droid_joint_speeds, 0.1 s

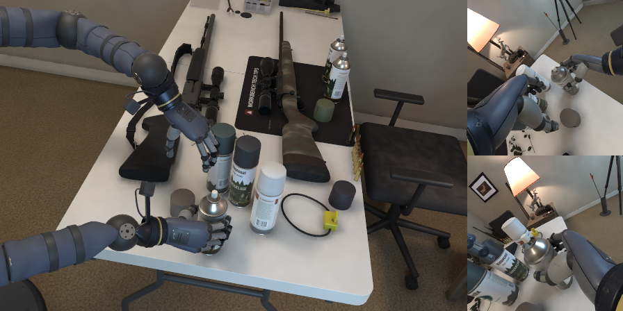R joints 51 -5 -60 42 -9 -12 129, 732 146 114, 32 87 -37, 94 -34 0, 58, tips 15 12 124, 21 84 125, 4 86 125, -12 85 121, -28 80 109. L joints 71 44 -68 87 60 -63 27, 656 221 203, 1 0 -100, -97 26 -1, 80, tips 15 1 124, 21 -94 126, 4 -94 126, -13 -95 121, -28 -96 106. Torso joints 680. Camera 801 -518 879, -4 76 -65, 99 14 10

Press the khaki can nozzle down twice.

[0.00, 0.00, 0.00, 0.00, 0.00, 0.00, 0.00, 0.54, -0.017, -0.001, 0.000, 0.000, 0.000, 0.000, 0.000, 0.000, 0.000, 0.000, 0.000, 0.000, 0.000, 0.000, 0.000, 0.30, -0.58, 0.03, -0.65, 0.02, -0.17, -0.14, 0.16, 0.000, 0.000, 0.000, 0.000, 0.000, 0.000, 0.000, 0.000, 0.000, 0.000, 0.000, 0.000, 0.000, 0.000, 0.000, 0.000]
